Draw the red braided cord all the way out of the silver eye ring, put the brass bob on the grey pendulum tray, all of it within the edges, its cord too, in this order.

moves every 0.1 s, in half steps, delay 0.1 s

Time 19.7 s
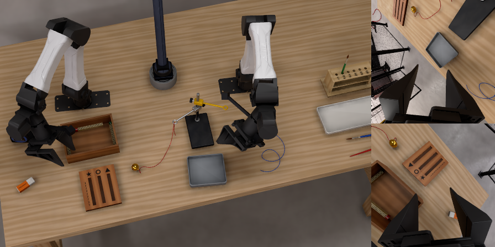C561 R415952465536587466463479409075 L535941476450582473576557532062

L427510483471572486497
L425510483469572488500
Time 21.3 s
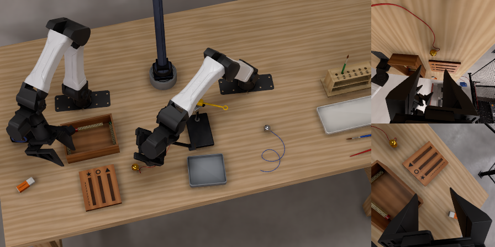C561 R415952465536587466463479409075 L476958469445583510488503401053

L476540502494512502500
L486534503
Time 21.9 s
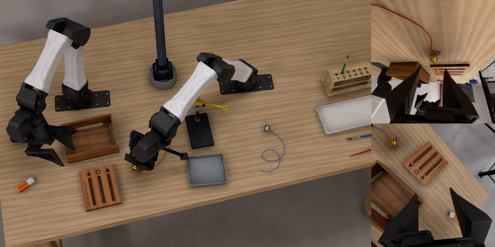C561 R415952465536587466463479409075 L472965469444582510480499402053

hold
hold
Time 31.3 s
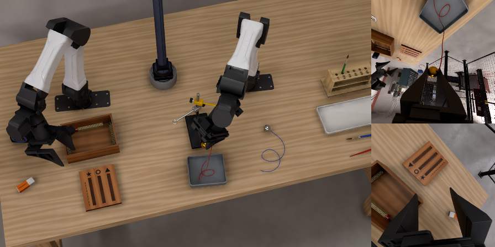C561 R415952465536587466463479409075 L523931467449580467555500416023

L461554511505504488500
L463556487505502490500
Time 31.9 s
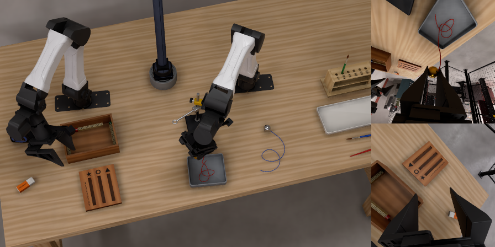C561 R415952465536587466463479409075 L519951465458587474553501415023

L517554513
L505542518
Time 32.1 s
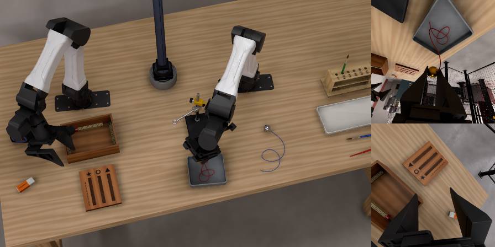C561 R415952465536587466463479409075 L521957466458587474554501416023

L499526510
L496508500
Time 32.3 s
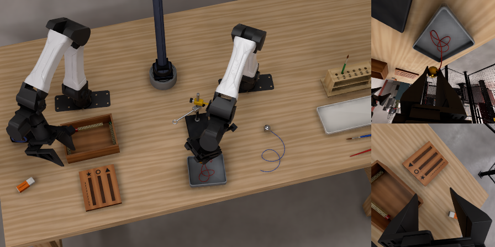C561 R415952465536587466463479409075 L522961468458587474553501415023

hold
hold
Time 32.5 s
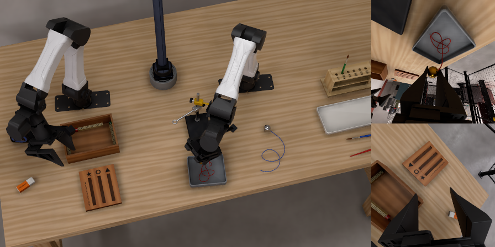C561 R415952465536587466463479409075 L521962468458587474553501415023

hold
hold
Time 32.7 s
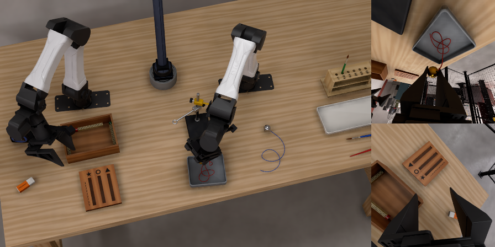C561 R415952465536587466463479409075 L521962468458587474553501415023

hold
hold
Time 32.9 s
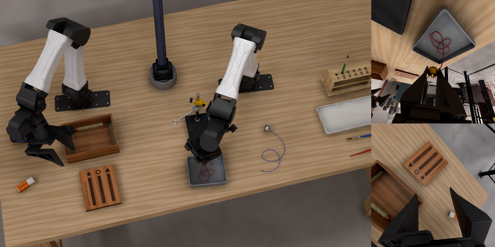C561 R415952465536587466463479409075 L521962468458587474553501415023

hold
hold
L496498498
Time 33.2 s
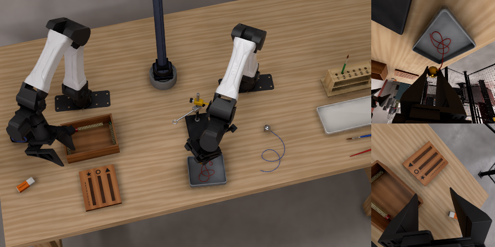C561 R415952465536587466463479409075 L521962468458587474553501415023

L494504498
L490516501
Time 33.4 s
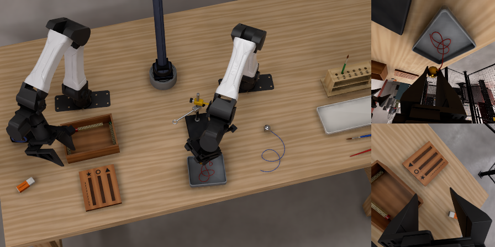C561 R415952465536587466463479409075 L521963468458587474553501415023

L486528501
L488536501
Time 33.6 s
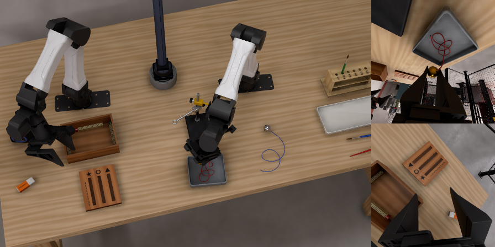C561 R415952465536587466463479409075 L520965469458587474553500415023

L490540501
L492538499
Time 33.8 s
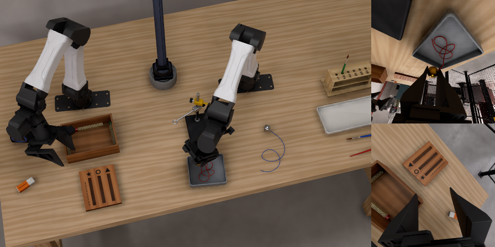C561 R415952465536587466463479409075 L519969469458587474553500415023

L492536501
L494530498
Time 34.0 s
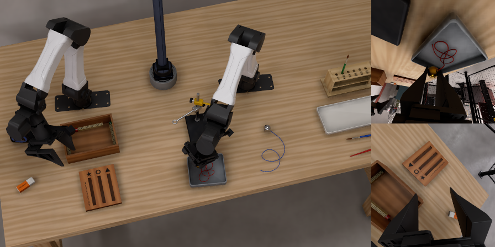C561 R415952465536587466463479409075 L519973469458587474553500415023

L496524498
L496516496
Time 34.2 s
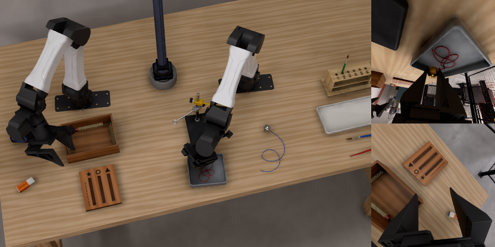C561 R415952465536587466463479409075 L519976469458587474553500415023

L496510496498500500516
L496506496
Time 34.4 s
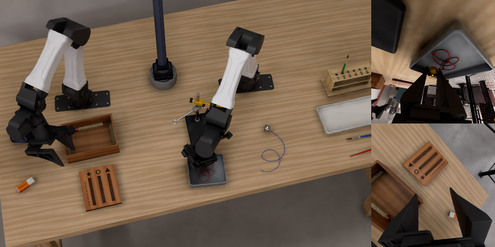C561 R415952465536587466463479409075 L518977469458587474553500415025

L496504496
L498506498
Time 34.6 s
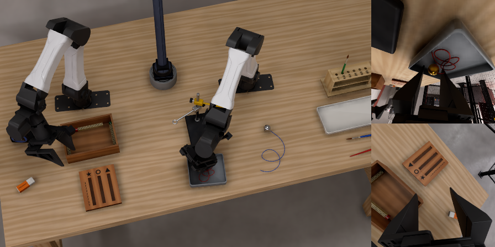C561 R415952465536587466463479409075 L518977469457586473553499415039

hold
hold
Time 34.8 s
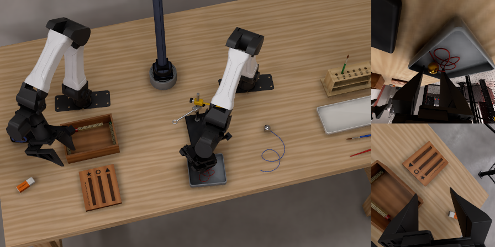C561 R415952465536587466463479409075 L518977468457586473553499415039

hold
hold
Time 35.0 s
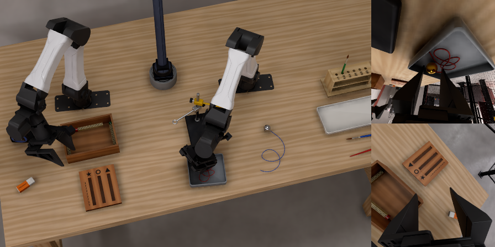C561 R415952465536587466463479409075 L518977468457586473553499415039

hold
hold
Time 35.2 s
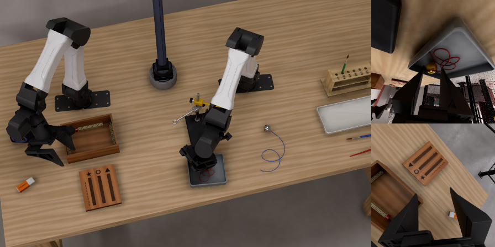C561 R415952465536587466463479409075 L518977468457586473553499415039

L500498504
L502492504
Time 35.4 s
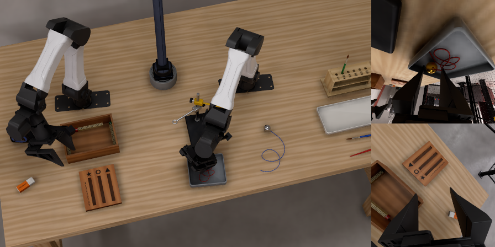C561 R415952465536587466463479409075 L518977468457586473553499415039

L506478506
L508458505500500500505
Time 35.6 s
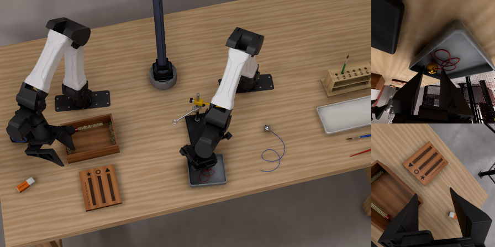C561 R415952465536587466463479409075 L519976469458587474553500415039

L514438505
L520424505498500502508
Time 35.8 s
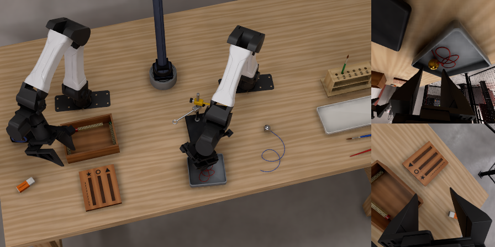C561 R415952465536587466463479409075 L520971470458587474553500415044

L525416508
L525412514498500500506
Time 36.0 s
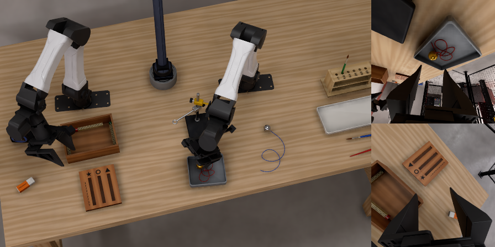C561 R415952465536587466463479409075 L522963471457587473553500415051

L527414516
L525422516
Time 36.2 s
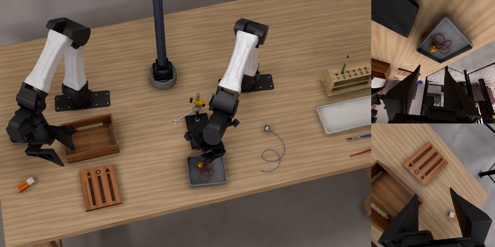C561 R415952465536587466463479409075 L525955472458587473553500415057

L519440513
L511462509
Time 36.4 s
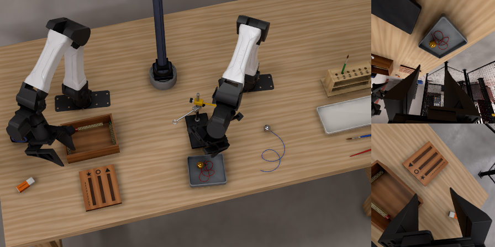C561 R415952465536587466463479409075 L527950473458587473554500416057

L504480506
L502488502500500500503
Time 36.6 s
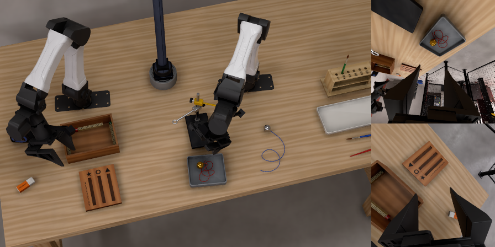C561 R415952465536587466463479409075 L528947474458587473553500416057

hold
hold
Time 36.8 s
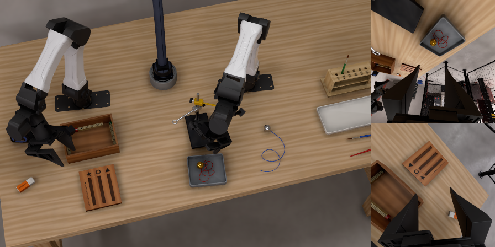C561 R415952465536587466463479409075 L528947475458587473553500416060

L500496498
hold
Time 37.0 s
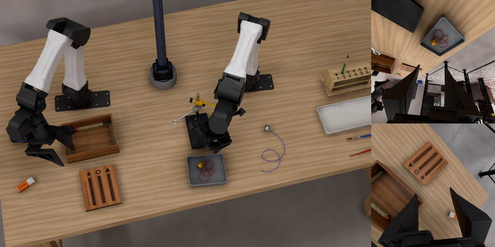C561 R415952465536587466463479409075 L527947475458587474553500415060

hold
hold
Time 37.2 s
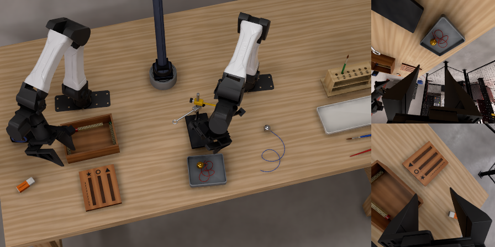C561 R415952465536587466463479409075 L528947475458587473553500415060

hold
hold
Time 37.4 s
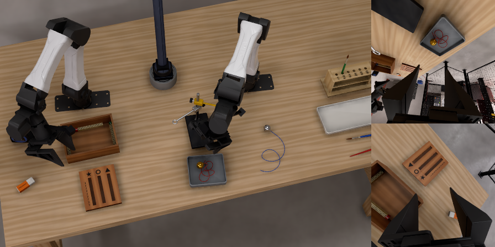C561 R415952465536587466463479409075 L528947475458587473553500415060

hold
hold
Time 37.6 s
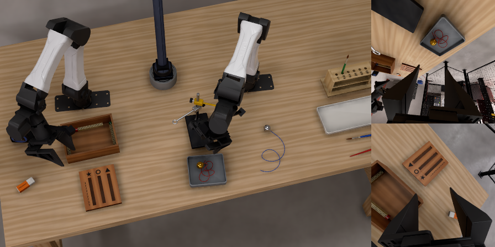C561 R415952465536587466463479409075 L528947475458587473553500415060

done
